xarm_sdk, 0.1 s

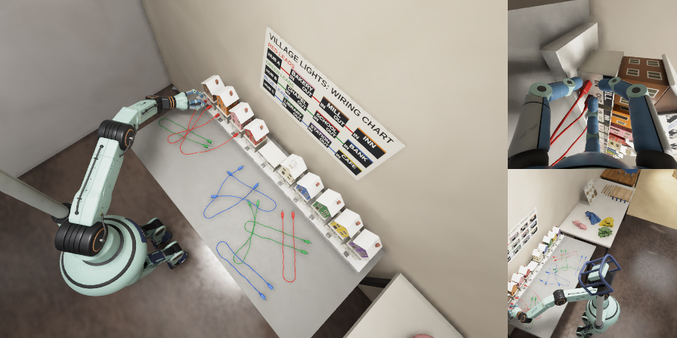R 712 348 71, 89 -24 -39, 19 -57 80, 29, tips 0 -26 146, 16 10 145, -20 12 146. Base. Camera 320 -430 1247, 27 23 -93, 74 -66 5
arm.set_servo_cartesian([711.8, 347.5, 71.2, 116.0, -27.5, 61.9])
arm.set_gripper_position(175)
arm.move_thumb(0.0, -25.6, 145.8)
arm.move_index(16.3, 9.7, 144.7)
arm.move_middle(-19.7, 12.4, 145.9)
base.move(0.0, 0.0, 0.0)

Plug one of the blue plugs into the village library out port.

arm.set_servo_cartesian([701.8, 348.2, 83.4, 115.4, -27.9, 65.0])
arm.set_gripper_position(201)
arm.move_thumb(0.0, -25.1, 146.4)
arm.move_index(20.3, 11.7, 145.3)
arm.move_middle(-21.5, 13.2, 146.1)
base.move(-0.2, 0.0, 0.0)
